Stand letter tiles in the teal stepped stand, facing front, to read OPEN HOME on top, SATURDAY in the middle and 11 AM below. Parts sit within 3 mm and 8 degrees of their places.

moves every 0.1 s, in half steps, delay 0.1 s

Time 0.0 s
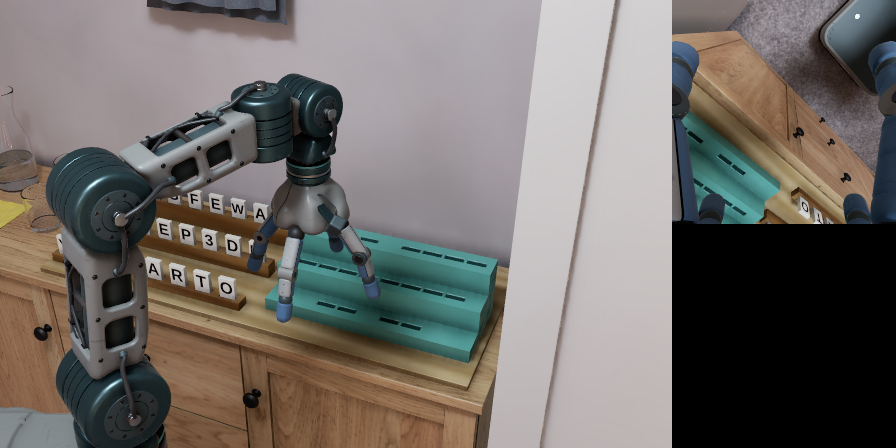C530 R489657486500600500407500537160t500407658i593500658m500593658r407500658e435601441

hold
R500494500
R500480500e500482500
R500464500e500464500
R500452500e500454500
R500450500e500456500
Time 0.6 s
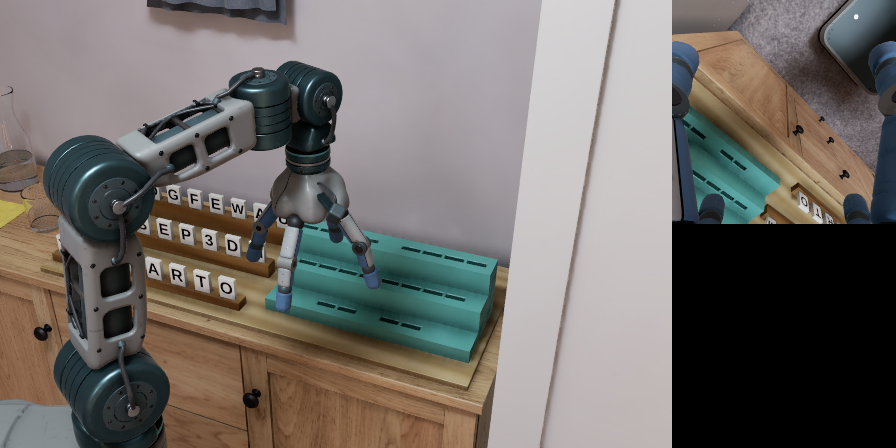C530 R489650486500600500407500537160t500407658i593500658m500593658r407500658e434595441

R500456500e500458500
R500470500e501460498
R500486500e501476498
Re500494500
hold
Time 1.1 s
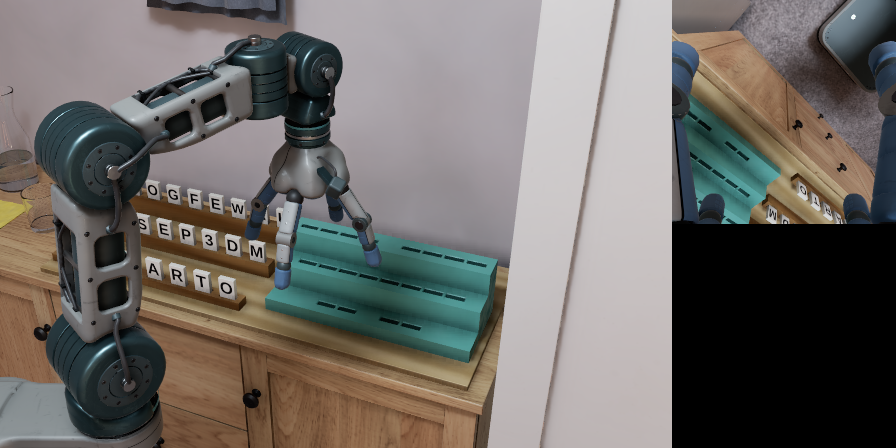C530 R489643486500600500407500537160t500407658i593500658m500593658r407500658e434587441

hold
hold
B501500500
R500500500 B508500499
B520500498
B534500497
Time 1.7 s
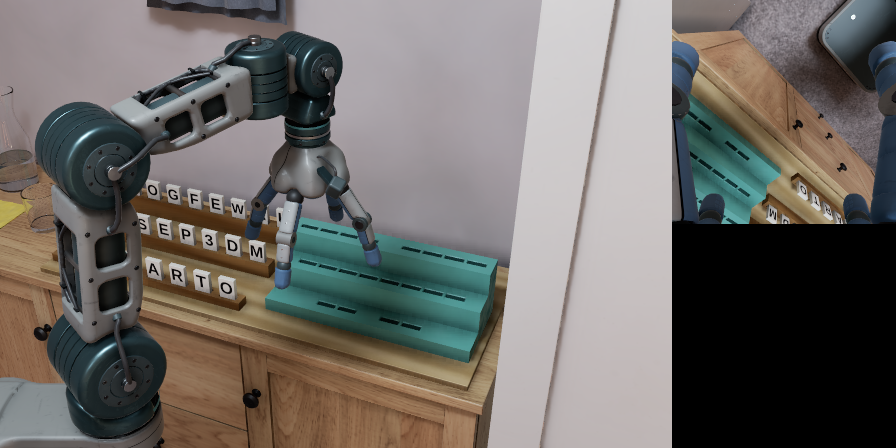C530 R490643488500600500407500537160t500407658i593500658m500593658r407500658e436587444

B545500496
B553500495
B559500494
B561500494
B560500494
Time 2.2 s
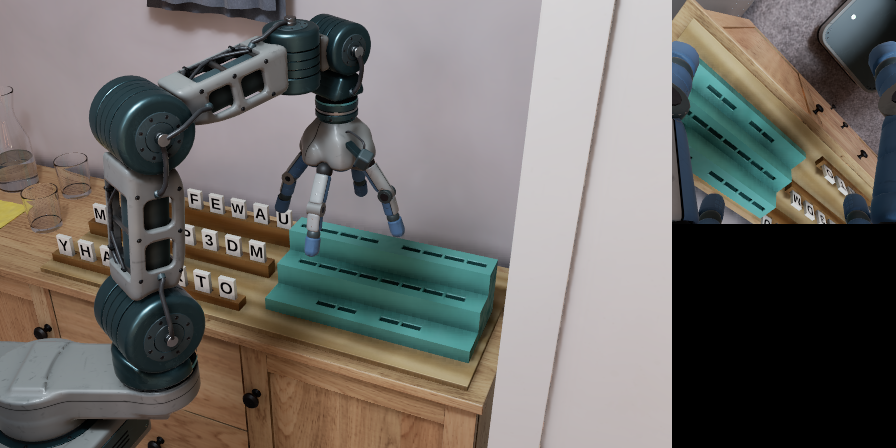C530 R502643512500600500408500539160t500407658i593500658m500593658r407500658e447587470

B555500495
B547500495
B537500496
B525500498
B512500499
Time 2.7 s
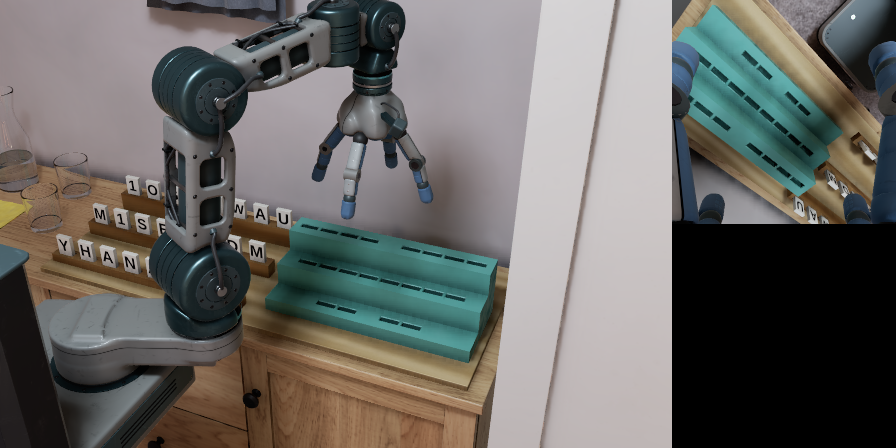C530 R513643535500600500408500540160t500407658i593500658m500593658r407500658e457587491

hold
hold
hold
hold
R490508510500508500500t500509500i491500500m500491500r509500500 B500500500
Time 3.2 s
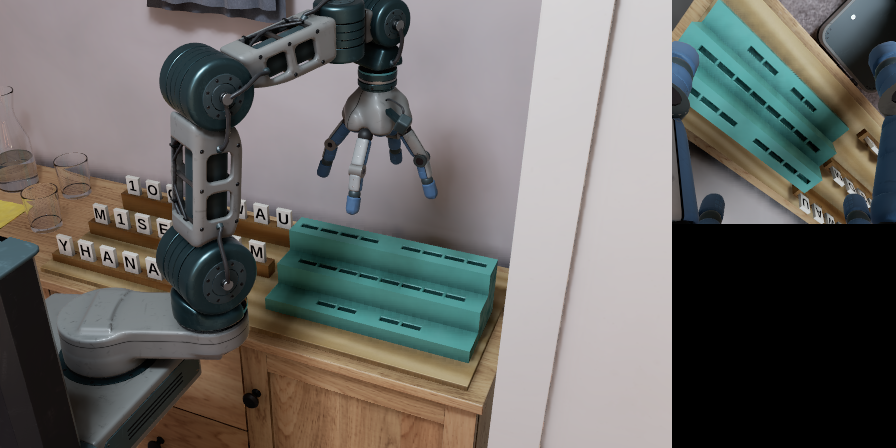C530 R514643535500600500409500540160t500407658i593500658m500593658r407500658e457587492

R477518520500518500500t500512500i488500500m500488500r512500500
R463528534500522500500t500511500i489500500m500489500r511500500
R451534545500520500500t500511499i490500499m500490499r510500499
R439540554500520500500t500511500i489500500m500489500r511500500
R430546562500520500500t500511500i489500500m500489500r511500500
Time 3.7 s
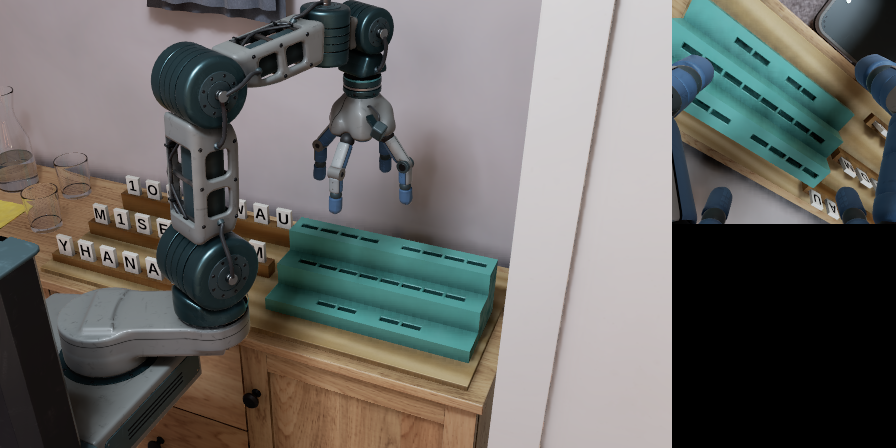C530 R505650543500600500416500554137t500423658i579500658m500579658r421500658e453587493

R425548566500520500500t500512500i489500500m500489500r511500500
R426550567500520500500t500511500i489500500m500489500r511500500
R426550567502520501500t500511500i489500500m500489500r511500500
R426550567502520501500t500512500i489500500m500489500r511500500
R426550564502522501500t500512500i489500500m500489500r511500500
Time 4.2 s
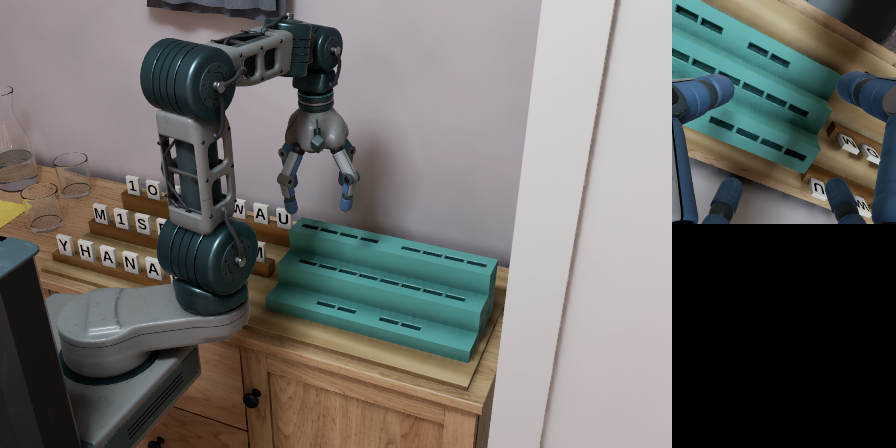C530 R486663561500600500428500569104t500440658i563500658m500563658r437500658e450587500

R429552564500522500500t500512500i489500500m500489500r511500500
R429554564500520500500t500512500i488500500m500488500r512500500
R429556564502520501500t500512500i488500500m500488500r512500500
R433558559502520501500t500513500i487500500m500487500r513500500
R439560554502520501500t500513500i487500500m500487500r513500500e498506560
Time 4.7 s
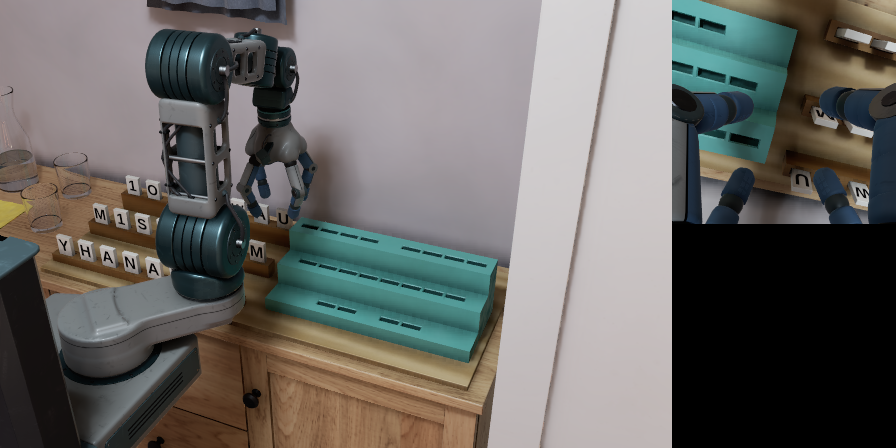C530 R466678578500600500443500582069t500459658i547500658m500546658r454500658e448587515

R452558544502520501500t500513500i487500500m500487500r513500500
R468550531502522501500t500506500i487500500m500487500r513500500
R481538518501522498500t500503499i492500499m500492499r508500499
R491528508501520498500t500508497i489500496m500489496r511500496
R498514503502512501500t500502500i496500500m500496500r504500500
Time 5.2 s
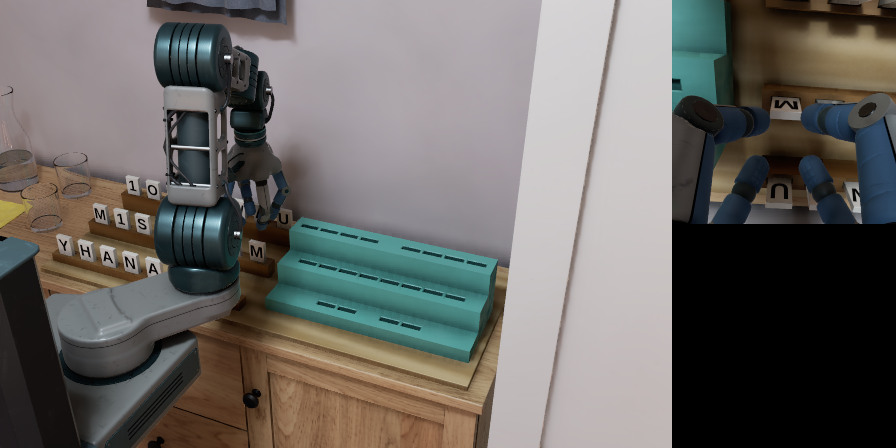C530 R456691587501600499460501592039t500472657i530500658m500530658r470500658e447589526

Rt500507498i489500496m500489496r511500496
Rt500511495i480500491m500480491r520500491
Rt500501499i498500499m500498499r502500499
R500504500t500494503i507500504m500507504r493500504
R501522498
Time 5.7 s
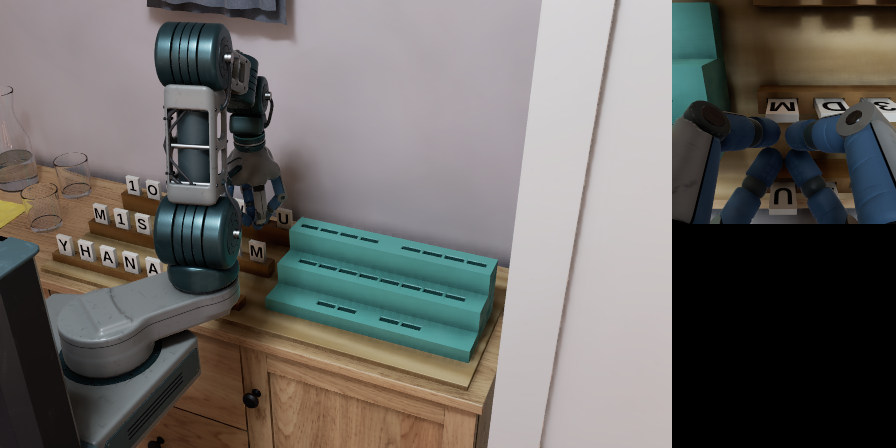C530 R456692587500600500463500593015t500481654i515500652m500515652r485500652e447589527

R501542498
R501552498i503500501m500503501r497500501
R501552498t500505500i495500500m500495500r505500500
R500540500i495500500m500495500r505500500
R500526500t500506500i495500500m500495500r505500500
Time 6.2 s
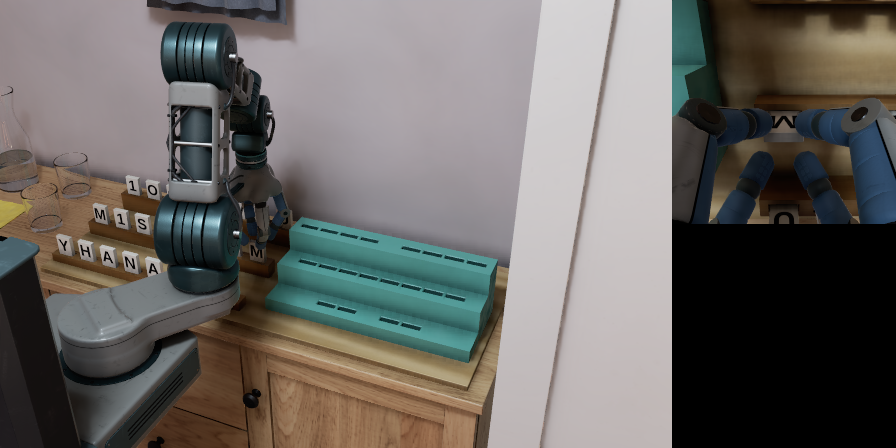C530 R457704587500600500463500593028t500476658i523500657m500523658r477500657e449591534

Rt500506500i495500500m500495500r505500500
Rt500506500i495500500m500495500r505500500
R500500500t500501500i495500500m500495500r505500500
Rt500503498i497500498m500497498r503500498
Rt500506497i493500496m500492496r508500496
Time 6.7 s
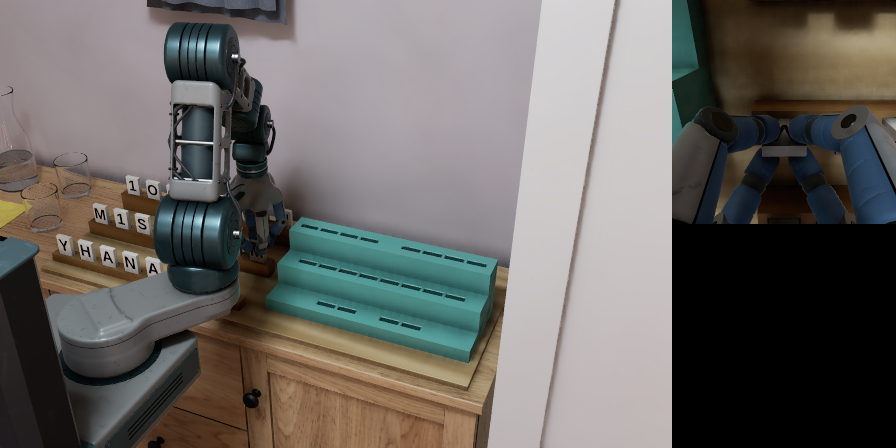C530 R457706587500600500463500593018t500482658i518500658m500518658r481500658e449591535

R500500500t500509495i489500493m500489493r512500493
R500494500i488500494m500488494
R500484500
R500470500i490500495
R500456500t500507497
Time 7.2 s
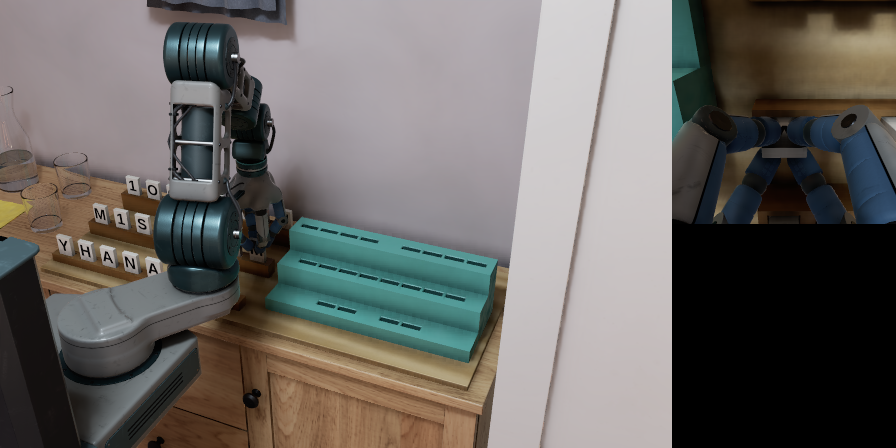C530 R457704587500600500463500593015t500483657i517500657m500517657r483500657e448590532

R500446500
R500442500
R500450500
R500464500
R502482501
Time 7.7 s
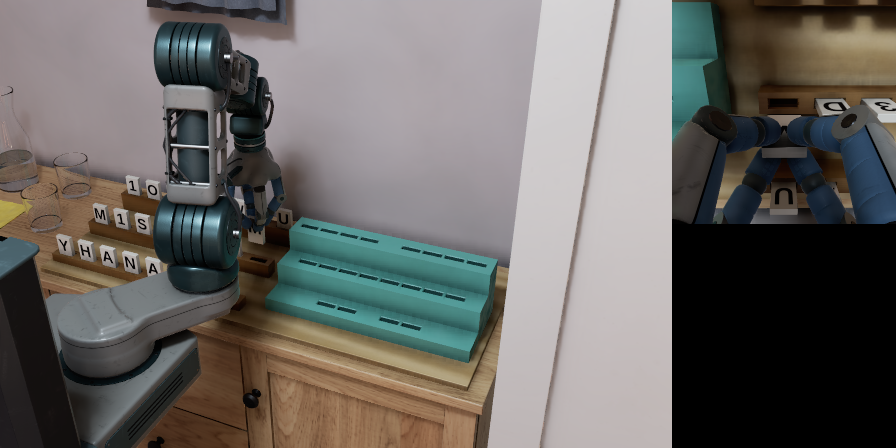C530 R457690586500600500463500593015t500483657i517500657m500517657r483500657e447588525

hold
R500500500
hold
R501498498
R507488495
R516474487501500498500
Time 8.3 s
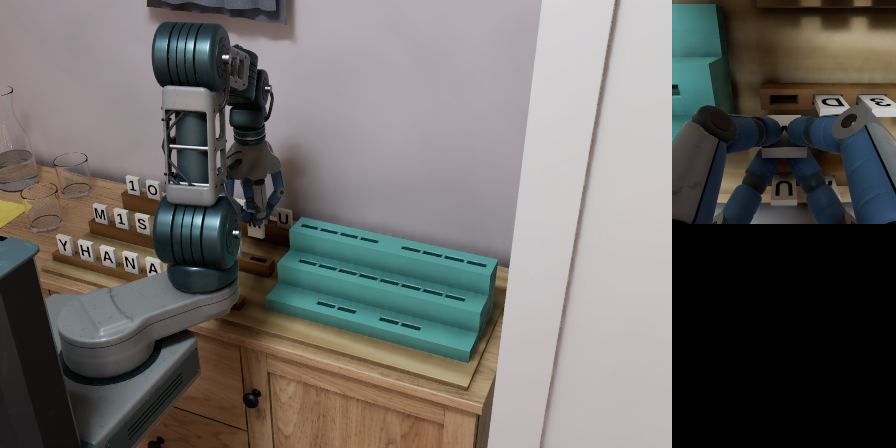C530 R457688586500600500463500593015t500483657i517500657m500517657r483500657e447588524

R530462478
R543456468
R559458458501500498500
R570464448
R579476440
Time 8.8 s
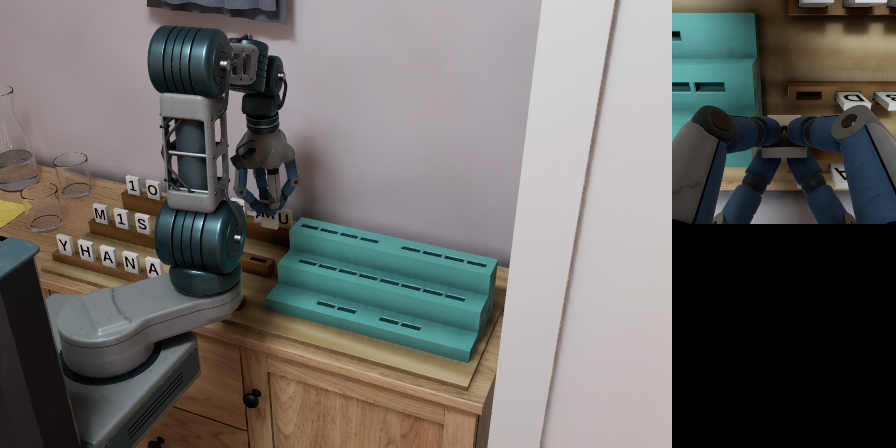C530 R468678578501600501463499593015t500483657i517500657m500517657r483500657e449587511

R581488439500500500500
R584498439503500500500
R584506439
R583512438
R581518439
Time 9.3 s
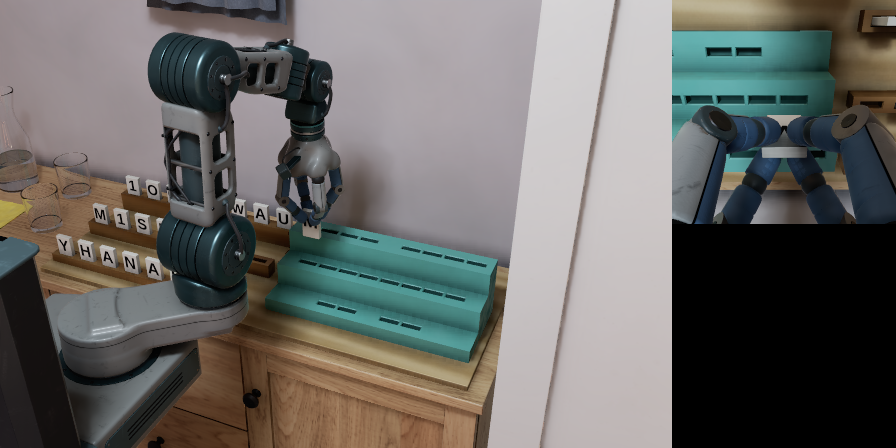C530 R490677562501600503463497593015t500483657i517500657m500517657r483500657e453587503

R581520439501500498500
R580524441e536504483
R580526441
R580528441501500498500
R578530444
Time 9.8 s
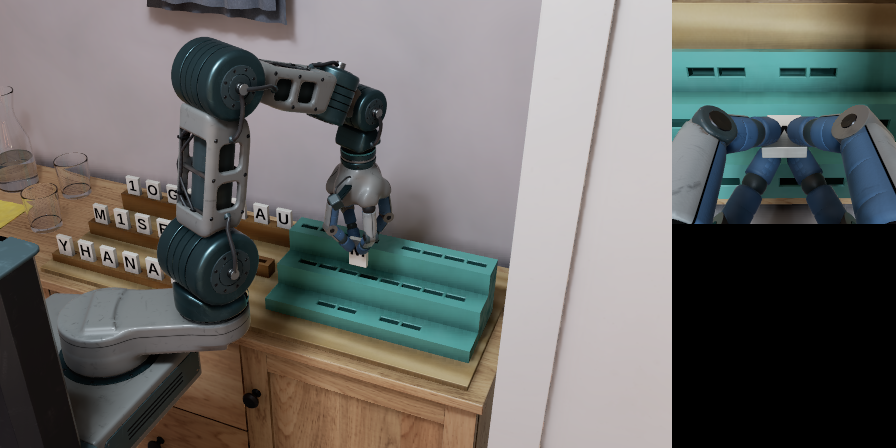C530 R512683546501600504463497593015t500483657i517500657m500517657r483500657e463588500

R574530446502500497500
R563526453
R550518463
R534512473
R524508483501502498500
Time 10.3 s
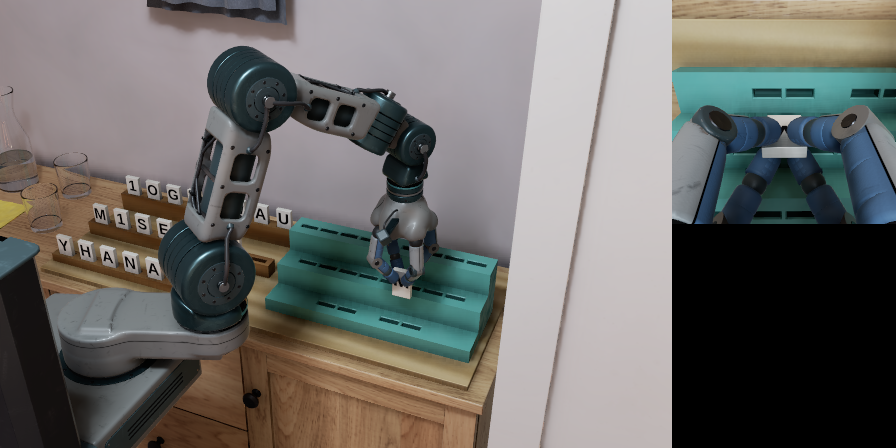C530 R528690534502600505463496593015t500483657i517500657m500517657r483500657e472591498

R512504492
R504500498500500497500
hold
R497500500
hold
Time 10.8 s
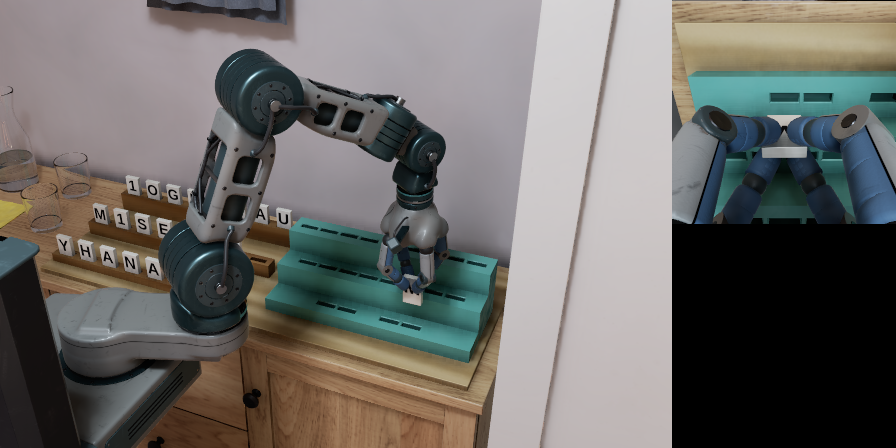C530 R531690532503600505463496593015t500483657i517500657m500517657r483500657e473591498

R500504500
R500520500502500501500
R500538497
R500548497
R500546500
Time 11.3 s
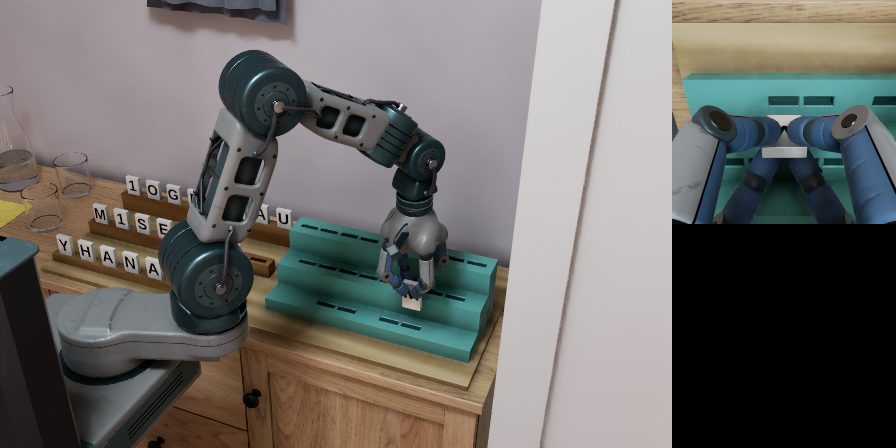C530 R530696532502600506463495593015t500483657i517500657m500517657r483500657e476593499

R500536500
R500526500
R500520500
R500516500
R500514500
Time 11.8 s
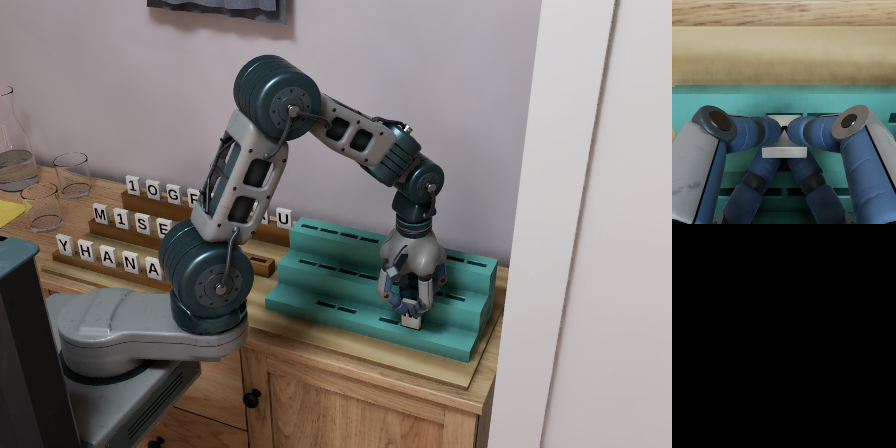C530 R530704532502600506463495593015t500483657i517500657m500517657r483500657e479595501

R500510500
R500506500
hold
Rm499488494r512499494
hold
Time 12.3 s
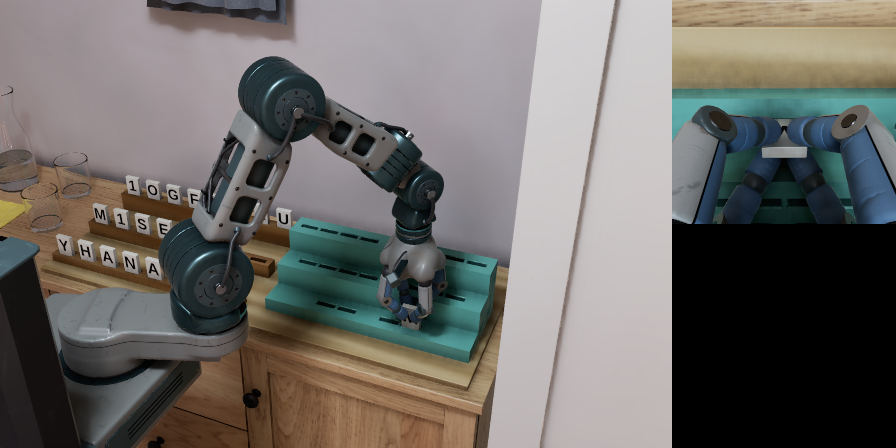C530 R531706532502600506463495593015t500483657i517500657m500517657r483500657e480595501

Rt500505498i493500497m499491496r509500496
Rt500502500i497500499m500497499r503500499
Rt500499500i501500500m500501500r499500500
Rt500497500i503500500m500503500r497500500
Rt500497499i503500499m500503499r497500499
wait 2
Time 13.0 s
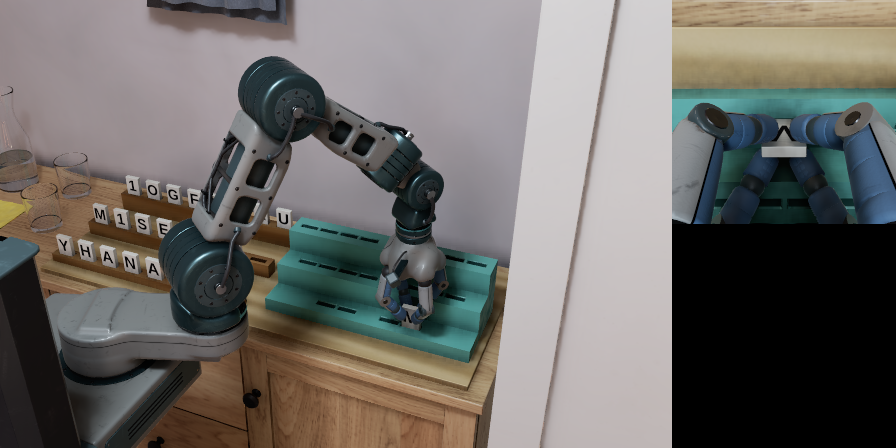C530 R531706532502600506463495593022t500480657i520500656m500521657r479500657e480595501

Rt500499500i501500500m500501500r499500500
Rt500498501i501500501m500501501r499500501
Ri501500501m500501501
R498498499t500497501i503500501m500503501r497500501
R498494499
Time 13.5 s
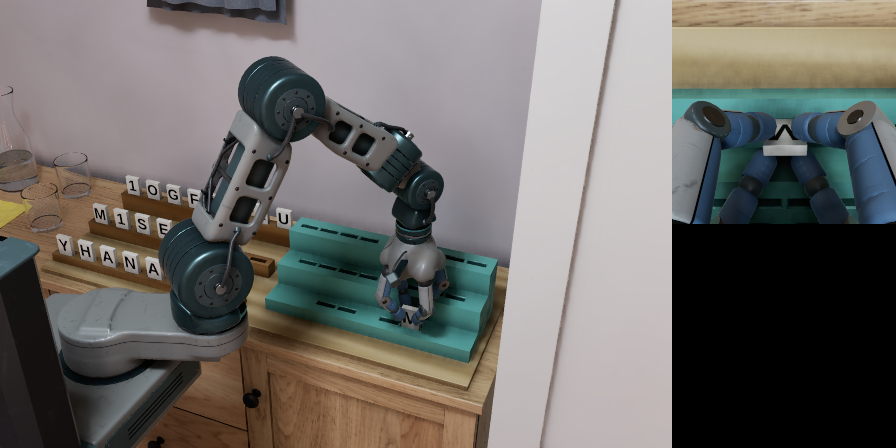C530 R530706532502600506463495593026t500478658i522500657m500522657r478500657e480595501

R498490499t500496500i504500500m500504500r496500500
R500484500i503500500
R499478502
R496468505
R491460511
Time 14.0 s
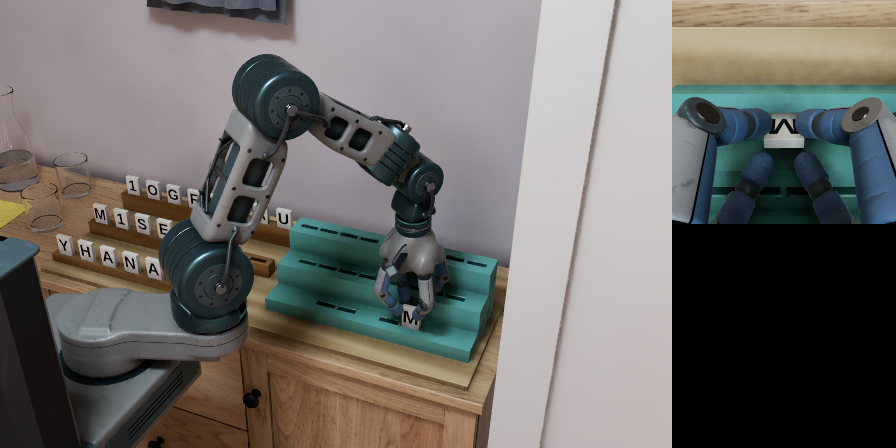C530 R530701532502600506463495593033t500474658i526500657m500526657r474500657e477594500

R474454530499500502500
R456454552
R441460571497500500500
R432464579
R428472584
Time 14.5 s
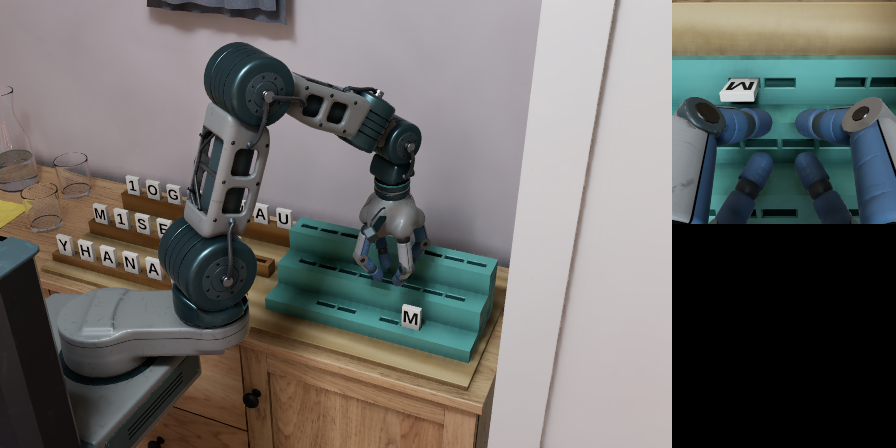C530 R518690546502600505463496593033t500474658i526500657m500526657r474500657e467590504

R429478586499500502500
R427484588
R427486588499500502500
R426490587e483502540
R426494587499498502500e485504544
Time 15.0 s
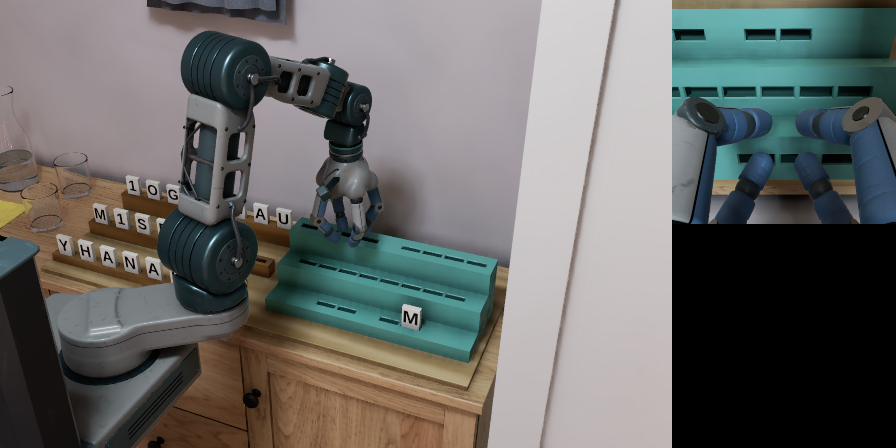C530 R499685569502600503463497593033t500474658i526500657m500526657r474500657e460589514

R426498587e485506552
R426498587499500502500
R426500587
R429502586
R427506588499500502500
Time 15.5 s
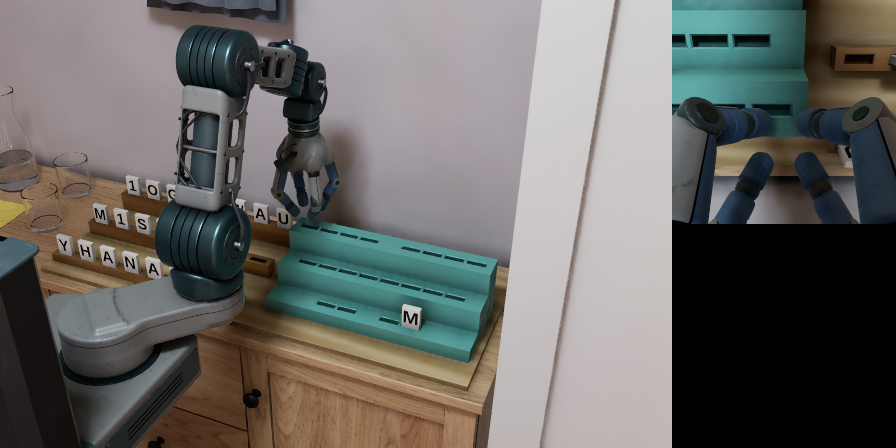C530 R479685592501600502463498593033t500474658i526500657m500526657r474500657e455591529

R426508587
R427510585
R432510579
R444510568500500500500
R454510555
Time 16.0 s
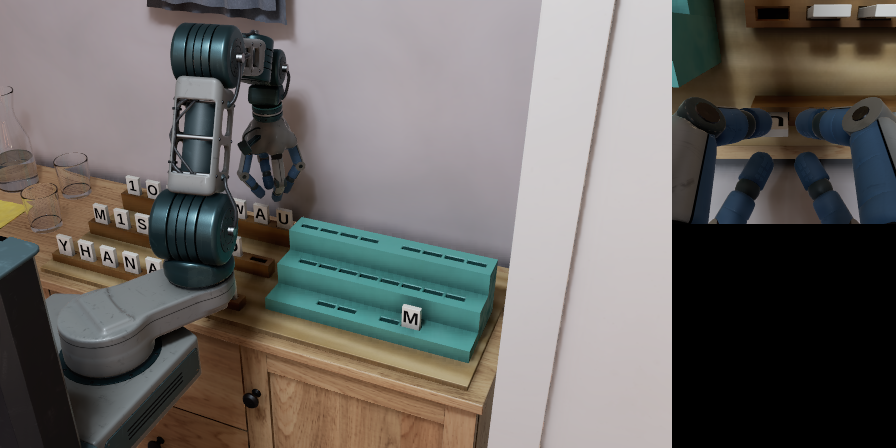C530 R461688614501600501463500593033t500474658i526500657m500526657r474500657e448595547

R466510539499500502500
R479508524
R491504511
hold
hold
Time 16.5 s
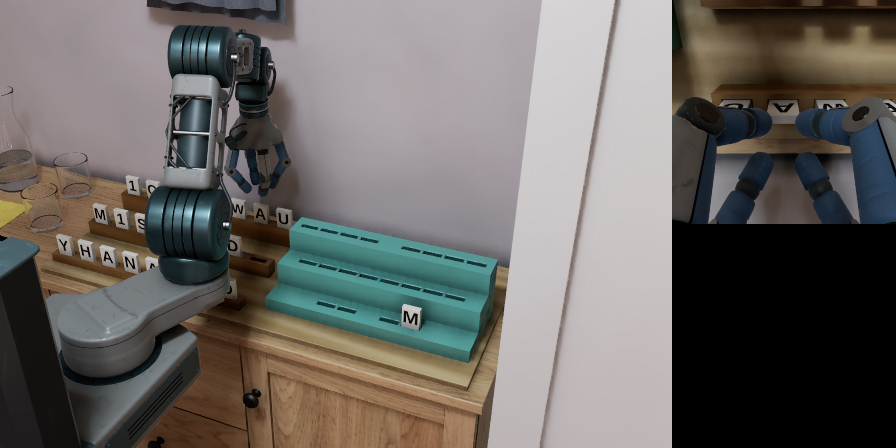C530 R455689620500600500463500593033t500474658i526500657m500526657r474500657e445598553

hold
R502522501
R502544501
R502556501
R503552500t500505500i495500500m500495500r505500500
R501538498
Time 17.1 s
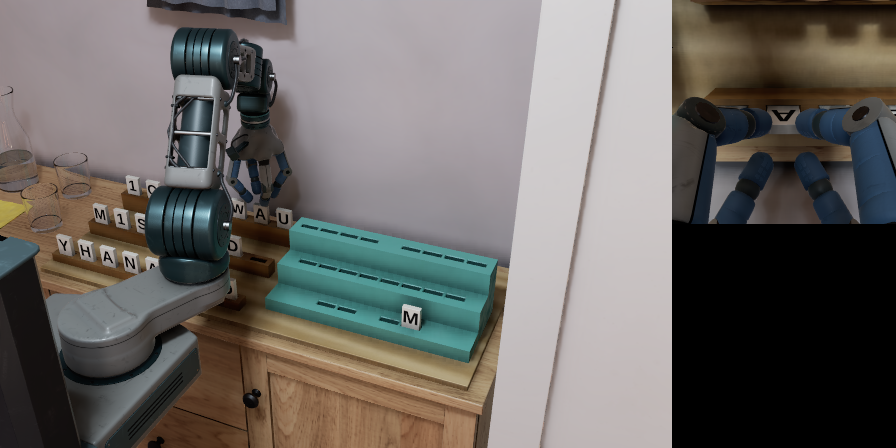C530 R456698620500600500463500593033t500474658i526500657m500526657r474500657e446601557

R500524500t500505500r505500500
R500512500t500505500i495500500m500495500r505500500
Rt500505500i495500500m500495500r505500500
Rt500505500i495500500m500495500r505500500
Rt500501500i499500500m500499500r501500500
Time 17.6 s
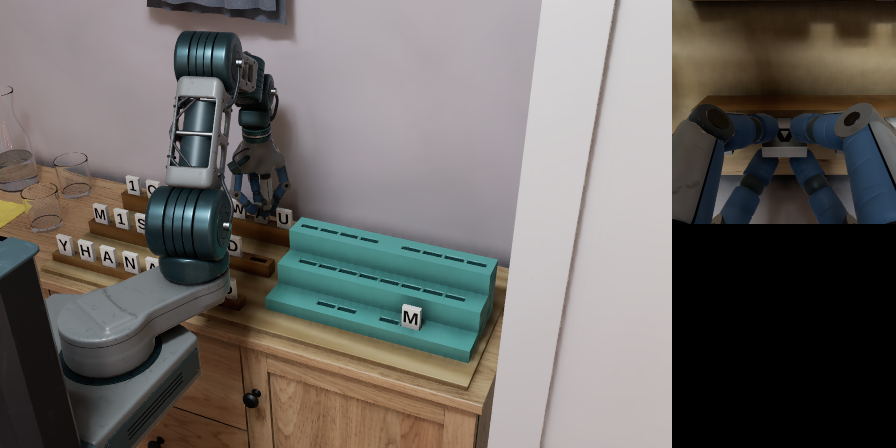C530 R456703620500600500463500593019t500481658i519500658m500519658r481500658e447602558

Rt500504498i495500497m500495497r505500497
Rt500506496i491500495m500490495r510500495
R500494500t500508495i488500493m500487493r513500493
R500484500i489500494m500489494
R500468500t500507497i490500495
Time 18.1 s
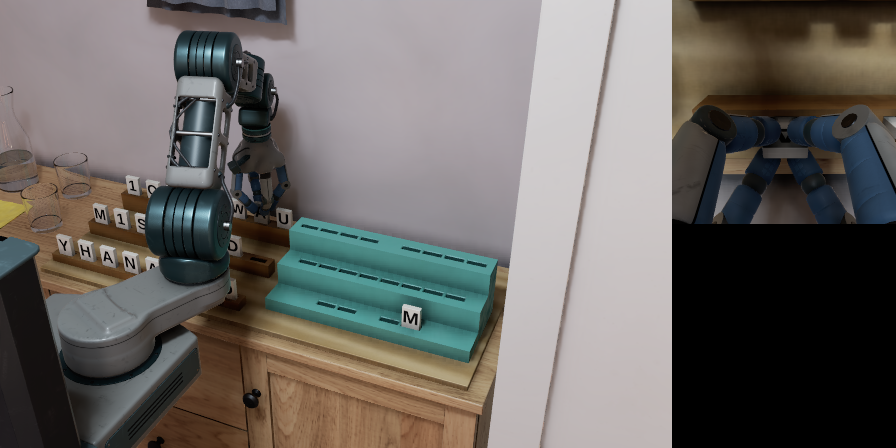C530 R456701620500600500463500593015t500483656i517500656m500517657r483500657e446601557

R500456500r511500495
R500446500
R500444500
R500450500
R500464500
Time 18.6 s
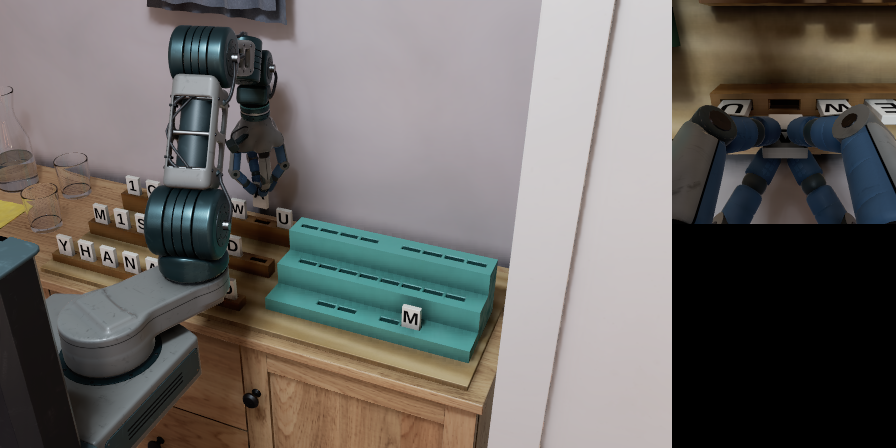C530 R456688620500600500463500593015t500483657i517500656m500517656r483500657e445597553

R500480500
hold
hold
hold
R507492491
R519484477501498498500
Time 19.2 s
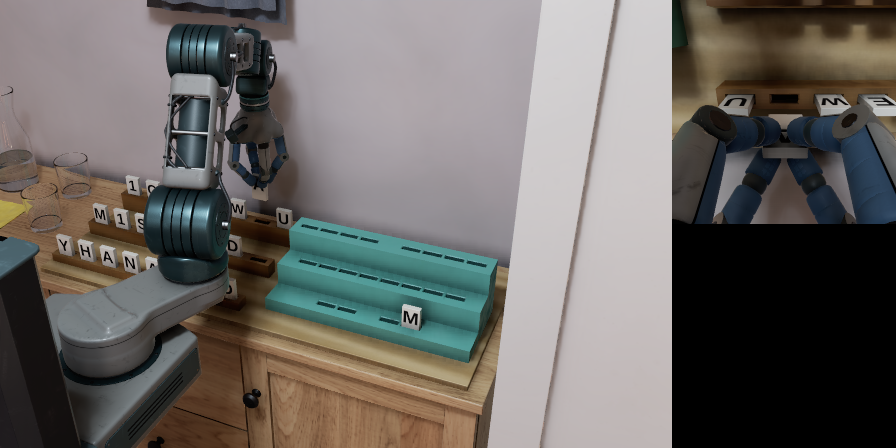C530 R456685619500600500463500593015t500483657i517500656m500517656r483500657e445597552

R530478460
R540476447503500500500
R551476436
R560478425501500498500e527482427
R563482417
